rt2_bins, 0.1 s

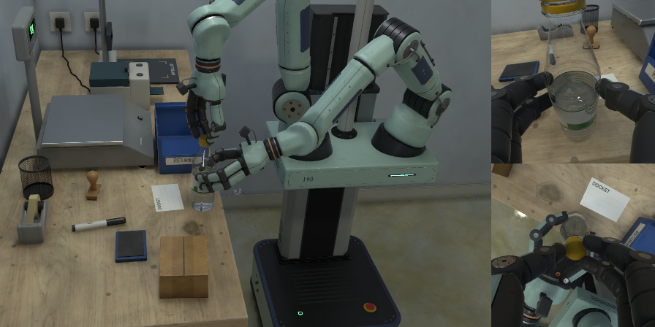R 352 -522 230, 0 0 -100, -90 -43 0, 18, tips 0 -20 176, 15 21 178, -15 20 177. L 352 -523 107, -4 -92 -39, -100 6 -4, 53, tips 0 40 176, 15 -35 178, -15 -35 178. Camera 1678 -685 965, -84 17 -52, 16 98 6

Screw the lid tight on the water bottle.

0 128 128 127 129 127 123 249 128 128 128 128 128 128 128 128 128 128 128 128 128 128 128 192 128 128 128 128 128 128 128 128 128
